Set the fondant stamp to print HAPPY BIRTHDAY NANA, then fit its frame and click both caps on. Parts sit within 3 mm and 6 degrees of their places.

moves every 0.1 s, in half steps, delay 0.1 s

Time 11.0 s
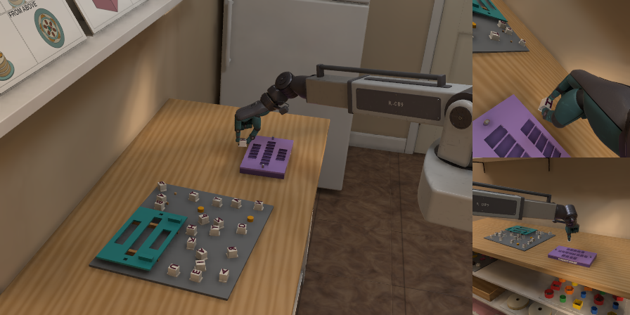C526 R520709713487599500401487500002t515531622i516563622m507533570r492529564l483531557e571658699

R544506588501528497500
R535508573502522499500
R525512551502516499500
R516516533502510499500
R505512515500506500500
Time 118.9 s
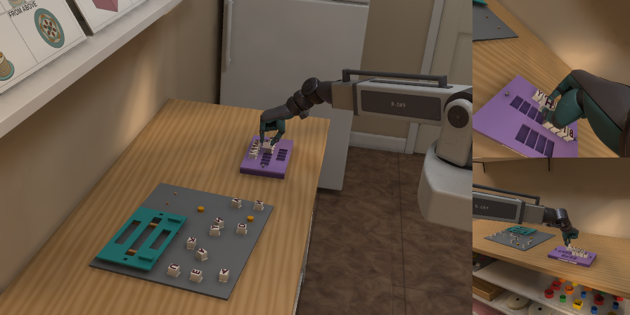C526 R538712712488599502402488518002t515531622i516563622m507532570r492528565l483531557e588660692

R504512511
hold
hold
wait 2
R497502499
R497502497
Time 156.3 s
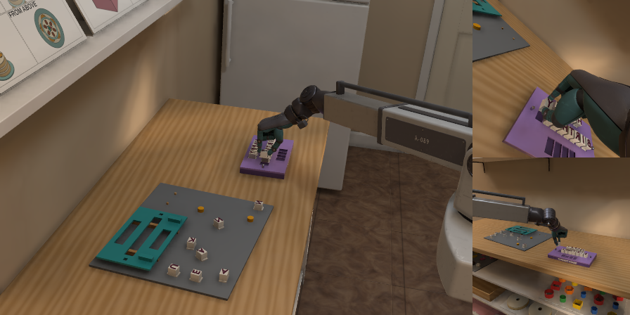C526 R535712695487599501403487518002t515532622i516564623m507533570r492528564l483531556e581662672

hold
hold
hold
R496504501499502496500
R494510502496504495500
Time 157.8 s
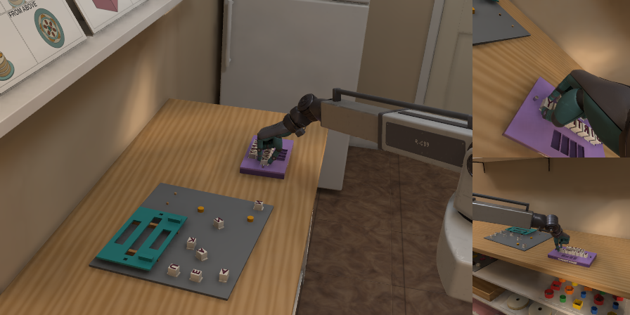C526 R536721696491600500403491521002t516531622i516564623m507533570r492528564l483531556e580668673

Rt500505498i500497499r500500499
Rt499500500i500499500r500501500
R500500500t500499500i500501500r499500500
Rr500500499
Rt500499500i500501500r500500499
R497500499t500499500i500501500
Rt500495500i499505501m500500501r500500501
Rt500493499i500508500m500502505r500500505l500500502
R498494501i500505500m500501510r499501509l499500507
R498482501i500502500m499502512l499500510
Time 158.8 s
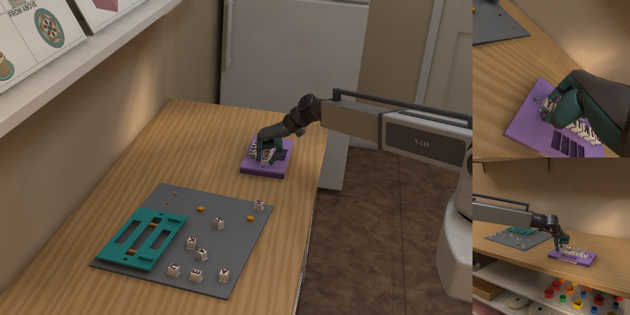C526 R536721696491600500403491521013t516525622i515571623m507534573r492529568l483531558e580667673

R498468494500502500500r499502507l500501507
R492460477500506500500m500501503r500502505l500501506
R482460456500510500500m500501503r500501503l500501502
R471470432500514500500m500501503r500501502l500501502
R463482414501518502500l500501503
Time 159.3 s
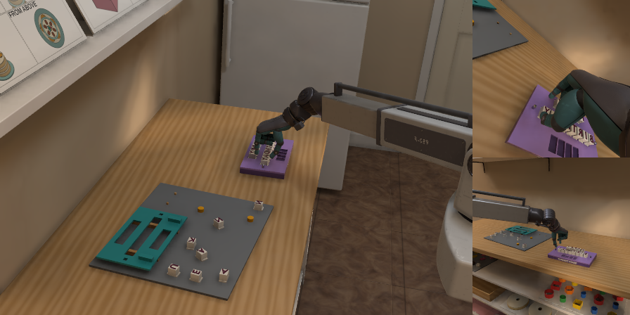C526 R533712690491600501404491526016t516523622i515572623m506535584r491531577l482532567e577659662

R461492403501520502500m500501502l500500503
R460496402501520502500l500500501
R460500400500520500500l500500501
R458500400500520500500
R458500402501520502500
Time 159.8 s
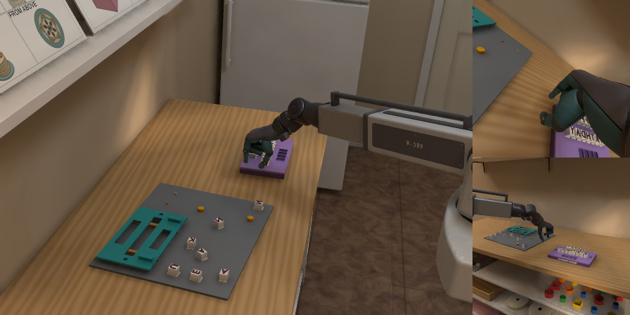C526 R523710664490599503410490543017t516523622i515572623m506536587r491532578l482532570e569658632

R458500402503520501500
R460500402502520499500
R460502400500522500500
R458502400498522501500
R458502402500520500500
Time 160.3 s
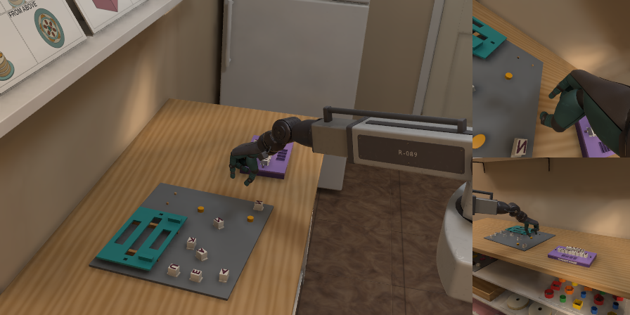C526 R513710638491599507420489559017t516522622i515572623m506536587r491532579l482532570e560658604

R460504406500520500500
R464510413501518502500
R468516422501516502500
R473520437500514500500
R479526454498510501500
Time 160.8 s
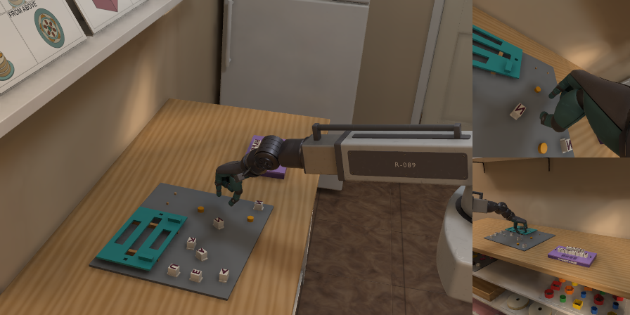C526 R503713614491599509431487571017t516522622i515572623m506536587r491532579l482532570e551660581

R485528471498506501500
R493524486
R498518494500502500500
R500510500
hold
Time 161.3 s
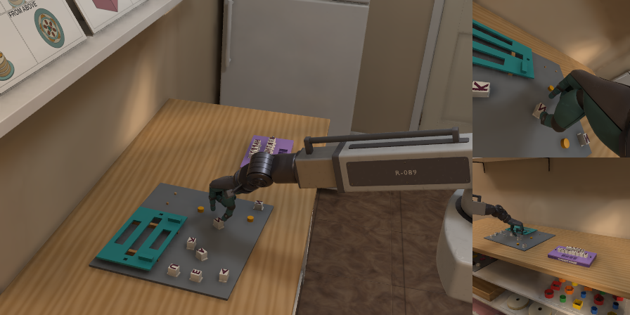C526 R501719609492599510435487575017t516522622i515572623m506536587r491532579l482532570e549665577

hold
R498500501
hold
R500504500t500502501i500496500
R501510497t499504500i500494499
R503516497499502498500t499505500i500493499
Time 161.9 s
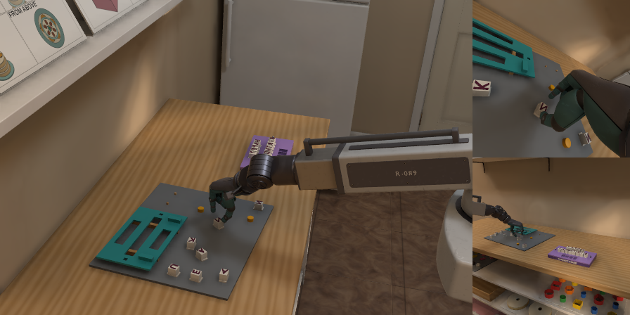C526 R501720608492599510435487575013t515524622i515569623m506536587r491532579l482532570e549666577

R501520497t499505500
R500520500t500504500i500500501
R501518502t500504500
R501512502t500504500i500499500
Rt500505500i500496500
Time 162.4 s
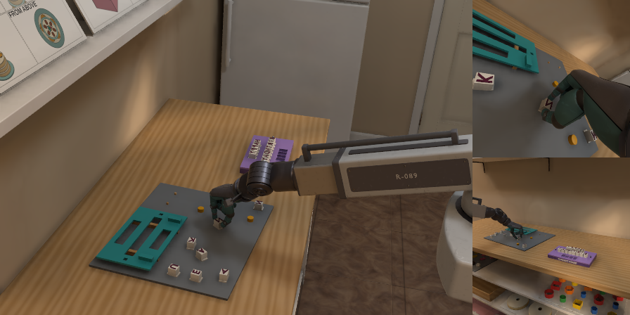C526 R502724608492599509435488575006t515530622i515566623m506536587r491532579l482532570e548669577

Rt501500500i499500500
Rt501504498i501496499m500499499r500499498
Rt501509497i501490498m500498496r500499496l501499496
Rl502499496
Ri501492499m500498496r500499496l502499496
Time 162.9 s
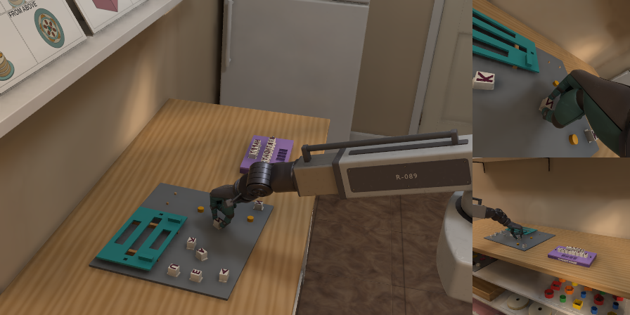C526 R502724608492599509435488575003t515532622i515564622m506535584r491531576l483531567e548669577

Rm500498496r500499496l501500496
Rm500498496r500499496l501499496
R499502504m500499496r500499496l501499496
Rm500499496r500499496l501500496
Rm500499496r500499496
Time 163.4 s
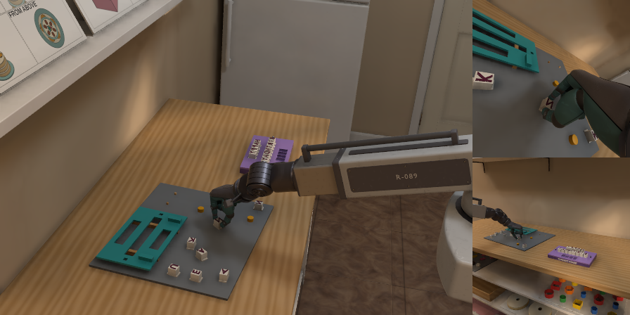C526 R502724608492599509435488575002t515532622i515564622m506532577r492529570l484531560e548669577

Rm501499496r500499496l500500498
Rm501499496r500500496l500500498
R500500500m500500496r500500496
R501486502
R501466504m500501498r500500496
R508450523500496500500
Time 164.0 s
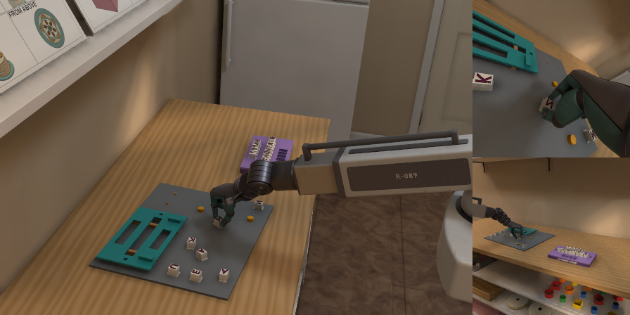C526 R502721608492599509435488575001t515531622i515564622m507532571r492529566l483531557e549666577

R519444548500492500500
R532452578500486500500
R544468599500482500500
R552482615500482500500
R552490622500482500500
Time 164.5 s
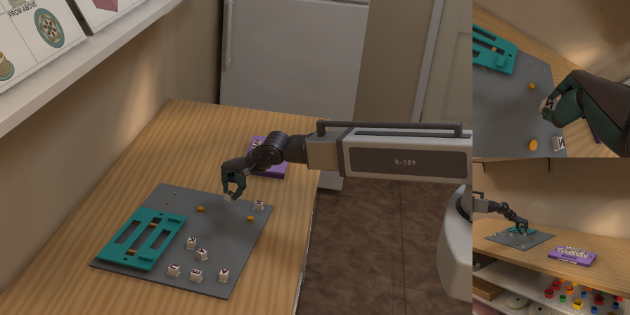C526 R511710629491599508426488567002t515531622i515564622m507533571r492529565l483531556e559658597

R553496623500480500500
R554500621502480499500
R555502623502480499500
R555502623502480499500
R555500623502478499500
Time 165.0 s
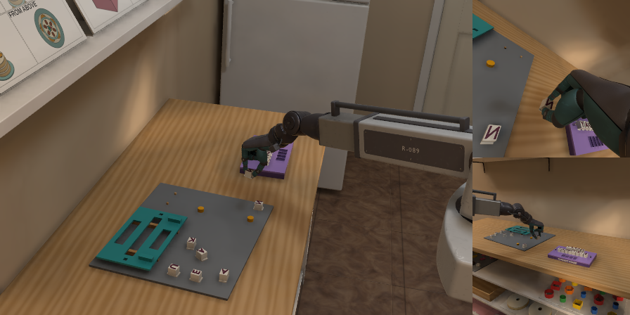C526 R525710661490599506415488552002t515531622i515564622m507533571r492529565l483531556e572658629

R552500622502480499500
R552500622500480500500
R552500622500480500500
R554500621502480499500
R553500617502480499500
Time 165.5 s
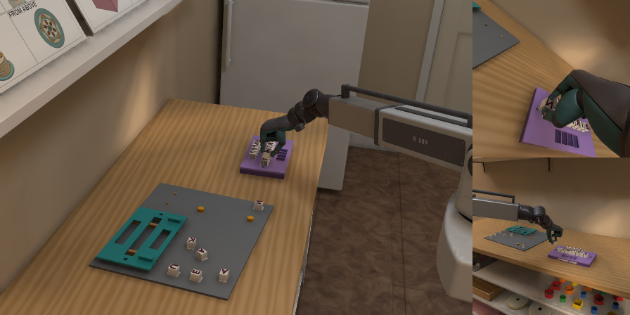C526 R540710694489599504407488535002t515531622i515564622m507533571r492529565l483531556e584658664

R549502612502482499500
R543504601500484500500
R537508585499486498500
R531512569501488497500
R519516546502492499500
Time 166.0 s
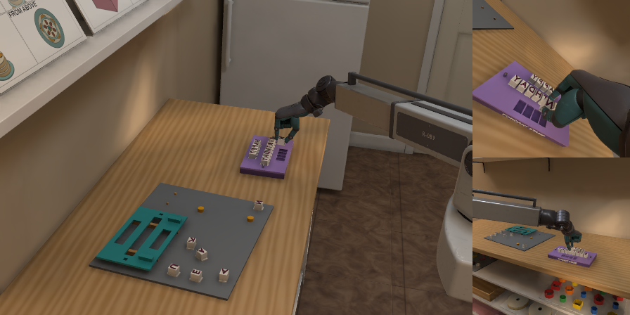C526 R551711719489599503403488521002t515531622i515564622m507533571r492529565l483531556e593660692

R512520528500496500500
R504514511
hold
hold
hold
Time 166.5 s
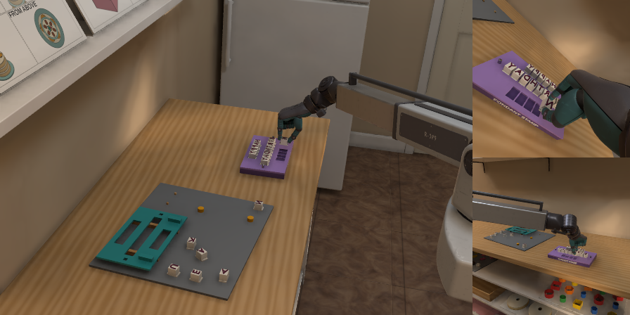C526 R553714723488599503403488519002t515531622i515564622m507533571r492529565l483531556e595663697

R498500501
R498502501499500498500
R497508499498502494500
R497512497498502494500
R497516497
R497520497499500498500
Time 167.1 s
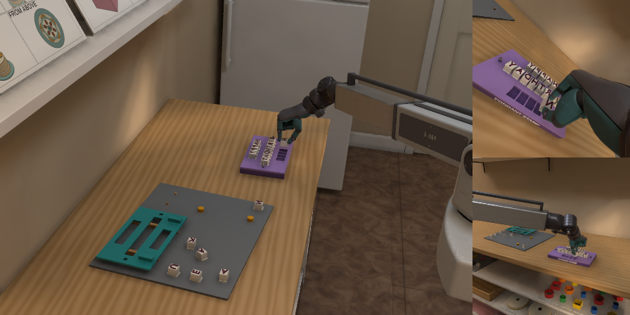C526 R552716723491600502402491520002t515531622i515564622m507533571r492529565l483531556e593664697

R497520499
R498516501
R498512501
R497510499
R497508499
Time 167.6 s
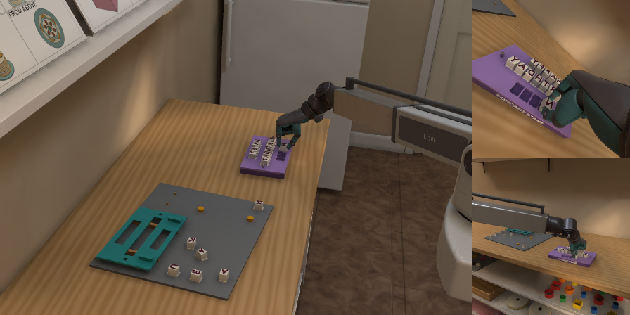C526 R552720722492600501402492520002t515531622i516564622m507533571r492529565l483531556e593667697

R498506501
hold
hold
Rt500505498i501496499m500500499r500500499
Rt500501500i500499500m500500499r500500499l500500501
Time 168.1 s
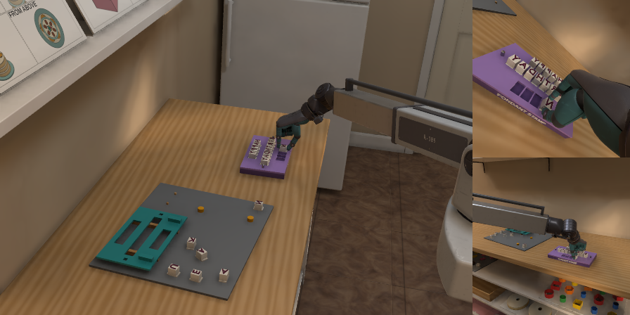C526 R552721722492600501402492520002t515531622i516564622m507533571r492529565l483531556e593668697

Rt500499500i500501500m500500501r500500499l500500499
Rm500500501r500500499l501500500
Rt500499500r499500500l501500500
R499498498t500499500i500501500r499500500l500500501
Rt500496500i499504500r500501500
Rt500493500i499506500m500500505r500500503l500499504
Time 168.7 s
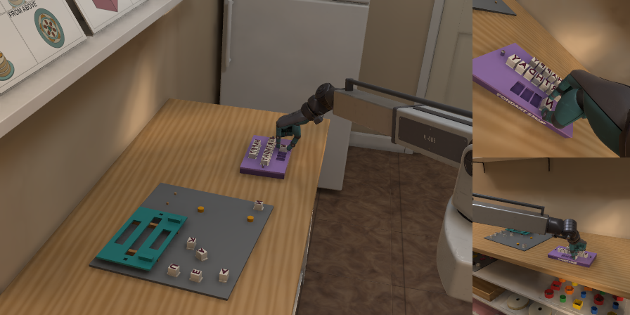C526 R552721722492600501402492520005t515529622i515566623m507533571r491528565l483531556e593668697

Ri500505500m500501505r500500506l500500508
R497498499t500497500i500503500m499502511r500502509l500500508
Rr500502506l499502509
Rm499502505r500502505
Rm500501503l500501505
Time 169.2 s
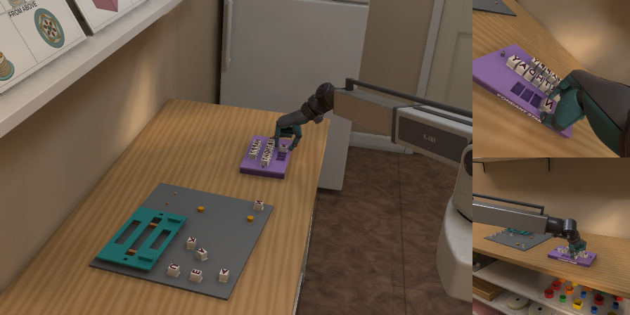C526 R552721722492600501402492520015t515523622i515572623m506534582r492530575l482531566e593668697

Rm500501503r500501502l500501502
R499490498m500501503l500501502
R499472498m500501502l500501502
R491458482500492500500
R479454454500478500500
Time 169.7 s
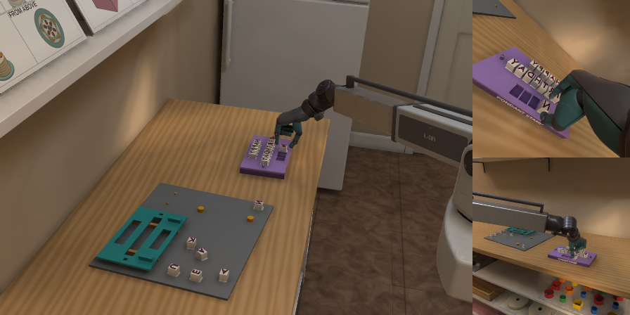C526 R552716721492600501402491518016t515523622i515572623m506536586r492532578l482532570e593663696

R466460423499462498500m500500501
R458474400499452498500
R452488385499446498500
R448496380499442498500
R448500378499440498500
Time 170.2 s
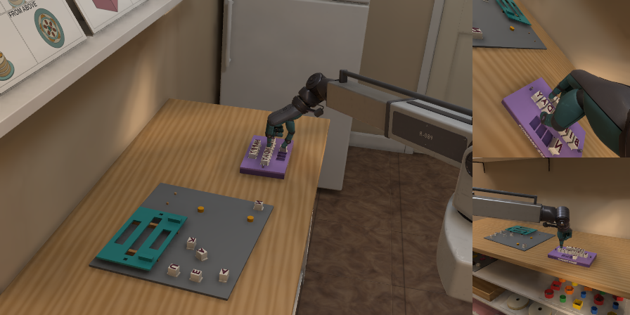C526 R541709695493600499403493476016t515523622i515572623m506536587r492532578l482532570e582657684

R448500378499440498500
R448500378499440496500
R447502377499440496500
R450502378499442498500
R450502378499442498500
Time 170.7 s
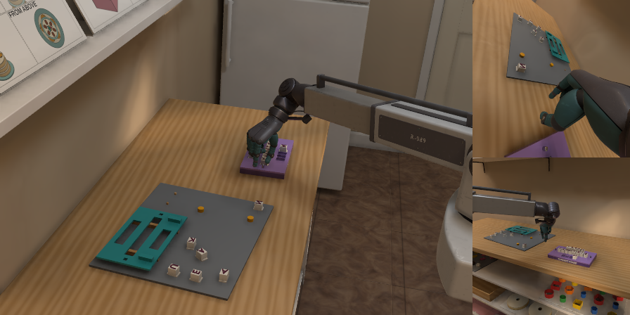C526 R528709663497600497429496429016t515523622i515572623m506536587r492532578l482532570e561656666

R450502378499440498500
R447502377499440498500
R447500377500440500500
R447500377500440500500
R450502378500442500500
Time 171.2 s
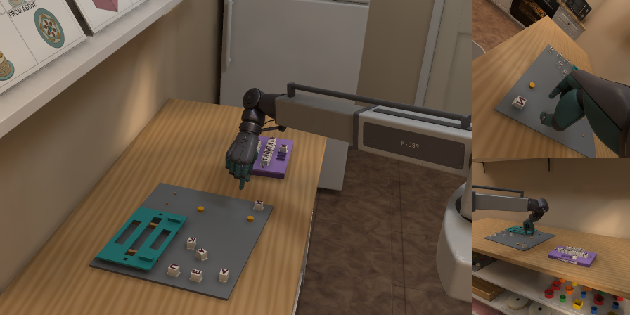C526 R516709631499600498476497403016t515523622i515572623m506536587r492532578l482532570e537656643

R450502378499442498500
R448500378500442500500
R448500380500442500500
R451502382500442500500
R452504383502444499500
